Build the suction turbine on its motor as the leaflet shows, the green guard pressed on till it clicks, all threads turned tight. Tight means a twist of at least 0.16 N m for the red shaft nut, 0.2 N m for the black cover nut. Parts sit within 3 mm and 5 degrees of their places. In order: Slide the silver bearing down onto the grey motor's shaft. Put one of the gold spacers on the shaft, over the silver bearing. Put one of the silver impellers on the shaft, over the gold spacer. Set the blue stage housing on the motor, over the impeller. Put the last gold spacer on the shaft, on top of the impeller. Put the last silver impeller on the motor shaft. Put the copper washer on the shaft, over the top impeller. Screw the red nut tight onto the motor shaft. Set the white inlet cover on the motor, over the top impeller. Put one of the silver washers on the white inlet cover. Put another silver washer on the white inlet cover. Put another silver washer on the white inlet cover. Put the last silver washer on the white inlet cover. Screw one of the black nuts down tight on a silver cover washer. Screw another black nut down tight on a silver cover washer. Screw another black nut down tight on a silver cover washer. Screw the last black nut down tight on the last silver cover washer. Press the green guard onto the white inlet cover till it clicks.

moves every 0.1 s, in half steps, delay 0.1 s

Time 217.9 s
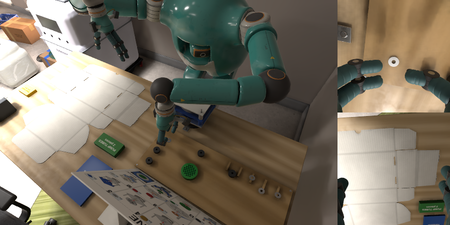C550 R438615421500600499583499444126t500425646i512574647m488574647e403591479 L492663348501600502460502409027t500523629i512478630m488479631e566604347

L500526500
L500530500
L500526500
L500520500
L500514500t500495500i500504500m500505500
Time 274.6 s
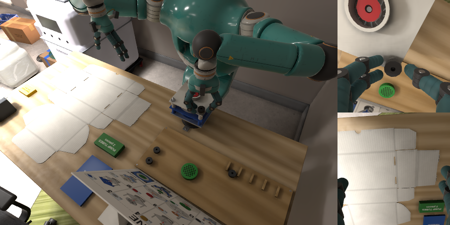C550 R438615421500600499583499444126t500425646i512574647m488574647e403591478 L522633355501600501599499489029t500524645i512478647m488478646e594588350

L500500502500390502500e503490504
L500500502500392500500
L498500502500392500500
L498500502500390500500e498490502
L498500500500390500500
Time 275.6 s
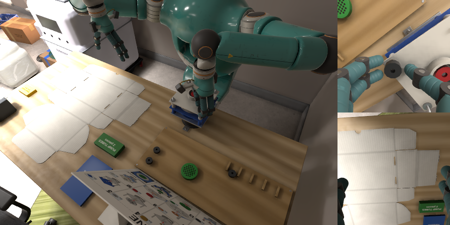C550 R438615421500600499583499444126t500425646i512574647m488574647e403591478 L521633356501600502461499592029t500524645i512478647m488478646e595583351

L498500498500390502500t500496500i500505500m500505500
L498500498500398500500i500505500
L500502500500436500500t500496501i500505500m500505500
Lt500496501i500505500m500501500
Lt500496500i500505500m500500499
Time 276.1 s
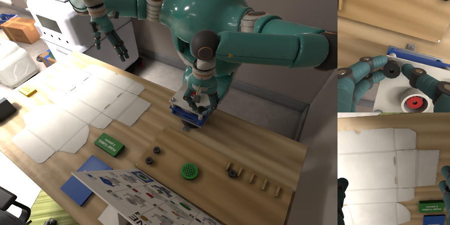C550 R438615421500600499583499444126t500425646i512574647m488574647e403591478 L521633356501600502407500535019t500519646i512483647m488482647e595581352

Lt500494500i500500499m500499500
L498500500500508500500t500495498i500504498m500505499
L500500500500546500500t500488495i500511496m500512497
L500500502500588500500t500482491i500518493m500518494
L500500502500606500500t500486493i500514495m500513495e500506498
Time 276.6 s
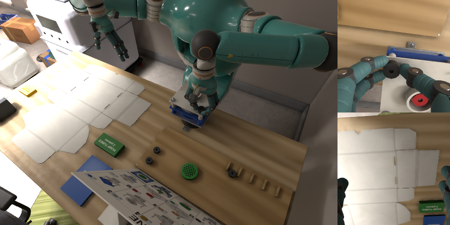C550 R438615421500600499583499444126t500425646i512574647m488574647e403591479 L521633356501600502418500557014t500515645i512485646m488483647e595581352

L500498502500608500500i500512496m500512496
L502498502500610500500t500487494
L502500502500610500500
L502500500500610500500e504504499
L502498500500610500500
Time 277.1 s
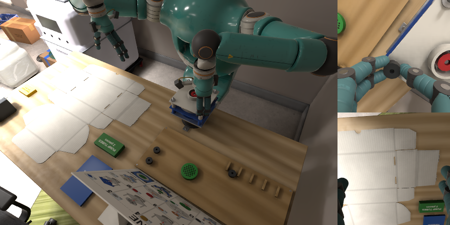C550 R438615421500600499583499444126t500425646i512574647m488574647e403591479 L521634356501600502507498600014t500515645i512486646m488483646e595584351

L502498500500610500500
L502500500500610500500
L502500500500610500500
L502498498500610500500e498506498
L502498498500610500500
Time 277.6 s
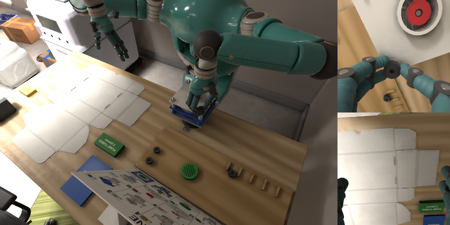C550 R438615421500600499583499444126t500425646i512574647m488574647e403591478 L522634356501600502590499543014t500516645i512486646m488484646e595587351

L500500498500610500500
L499500496500610500500e498506498
L499498496500608500500
L499498496498608500500t500483493i500512495
L497500496498610500500t500481492i500514494m500514495
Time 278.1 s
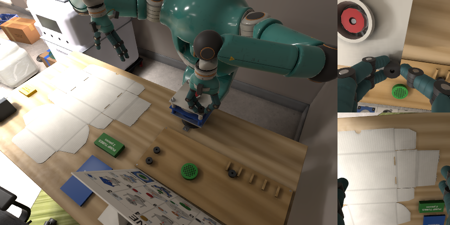C550 R438615421500600499583499444126t500425646i512574647m488574647e403591478 L522634355501600502583501444014t500516645i512486647m488484646e595589350

L498500498500610500500t500480490i500516493m500515494e494502499
L498498498500610500500
L496498499500610500500
L496498499500610500500t500483492i500514494m500513495
L496498499498610500500t500481491i500515493m500515494
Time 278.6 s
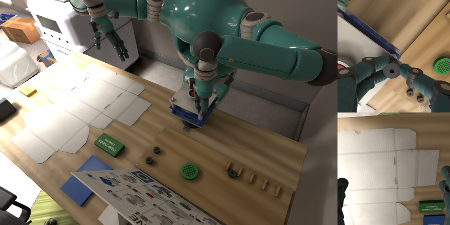C550 R438615421500600499583499444126t500425646i512574647m488574647e403591478 L522634355501600502493502400013t500515645i512486646m488484646e594591349

L496498501498610500500i500516493e498504498
L496498501500610500500
L496498501500610500500t500485493i500512495m500512495
L496498503500610500500t500495498i500504499m500504499
L496498503500602500500t500501500i500499500m500499500e498506498
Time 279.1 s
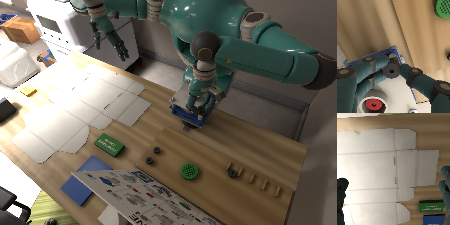C550 R438615421500600499583499444126t500425646i512574647m488574647e403591479 L521634355501600502410502456013t500515645i512486646m488483646e592594349

L498500500500562500500t500502500i500498500m500498500
L500500500498510500500t500503500i500498500m500498500
L500500500500454500500t500504500i500497500m500497500
L502500498500412500500t500506500i500494499m500495499
L502500498500394500500i500493499m500497499e506488503
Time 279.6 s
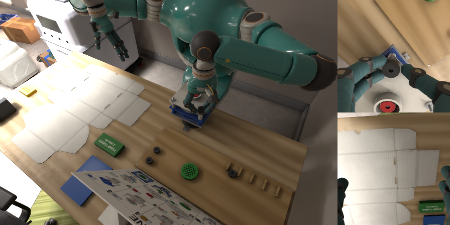C550 R438615421500600499583499444126t500425646i512574647m488574647e403591479 L521634355501600502405501467022t500520645i512481647m488479647e592595348

L502500500500390500500i500495500
L502500500500390500500t500502500i500499500
L504500499500392500500
L504500499500392500500i500501500e511484505
L502500502500390500500
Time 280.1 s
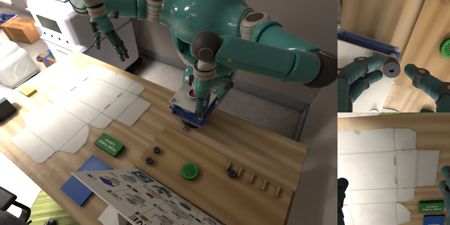C550 R438615421500600499583499444126t500425646i512574647m488574647e403591478 L521634355501600502480502402030t500524645i512476646m488477646e593593349

L502500502500390500500
L502500502500390500500
L500500502500390500500
L500500502500392500500e505488503
L500500502500392500500
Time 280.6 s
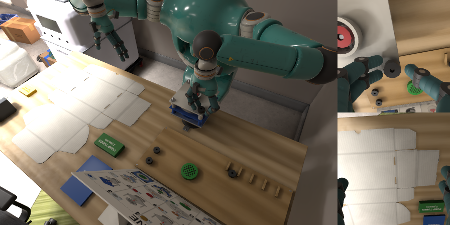C550 R438615421500600499583499444126t500425646i512574647m488574647e403591478 L522634355501600502575500433030t500524645i512477646m488477646e594590350

L500498502500390500500
L500500502500390500500
L500500502500390500500e505488503
L498500502500392502500
L498500502500392500500
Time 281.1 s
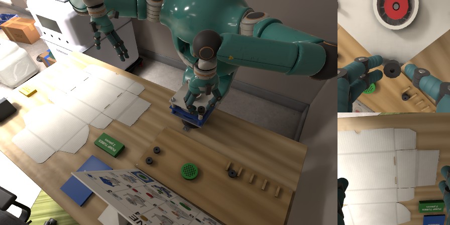C550 R438615421500600499583499444126t500425646i512574647m488574647e403591478 L522633356501600502595499531030t500524645i512477646m488477646e595587350

L498500502500390500500
L498500500500390500500e501486504
L498500500500390500500
L498500500500390500500
L498500500500392500500
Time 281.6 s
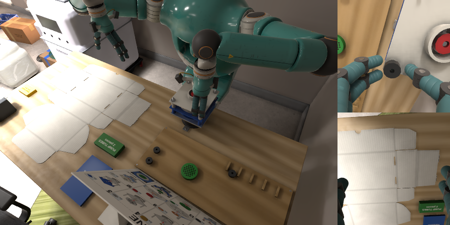C550 R438615421500600499583499444126t500425646i512574647m488574647e403591478 L521633356501600502521498598030t500524645i512477646m488477646e595584351

L498500498500392500500e498490502
L498500498500390500500
L498500498500390500500t500497500i500504500m500503500
L498500498500392500500t500496500m500504500e501488504
L500500498500398500500t500496500i500504500
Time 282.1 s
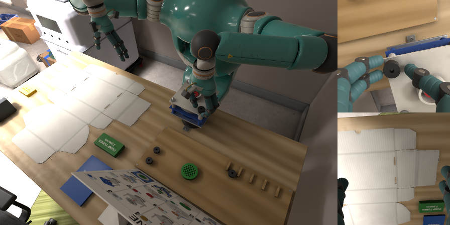C550 R438615421500600499583499444126t500425646i512574647m488574647e403591479 L521634356501600502427499568027t500523645i512479646m488478646e594582352

L500500498498436500500t500496500i500504500m500504500
L500500500500478500500t500496500i500504500m500504500
Lt500496500i500504500
Lt500496500i500499500m500499500
L500500500500508500500t500497499i500503499m500502499
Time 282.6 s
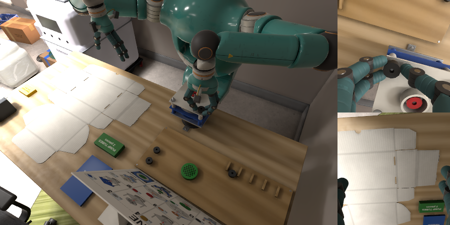C550 R438615421500600499583499444126t500425646i512574647m488574647e403591478 L521634356501600502406500535018t500517645i512483647m488482646e595581352

L500500502500546500500t500489495i500510496m500509497
L500500502500588500500t500482492i500516494m500515495
L500500502500608500500t500487494i500511496m500511496e500506498
L502500502500610500500t500488495m500510497
L502500502500610500500i500509497
